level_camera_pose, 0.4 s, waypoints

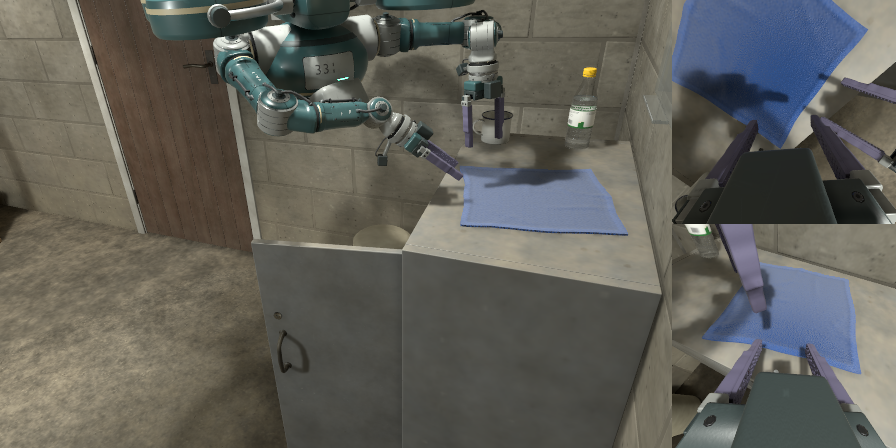R 247 465 1061, 79 62 -5, -6 0 -100, 64. L 326 414 1115, 7 99 -7, -90 3 -44, 78. Camera 1435, -3 49 87, 100 7 0
R562616515579562495494500400064 L581603529507599493410503456078

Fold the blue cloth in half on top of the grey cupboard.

R569623515579561495493500400030 L597606521525594478420507440055
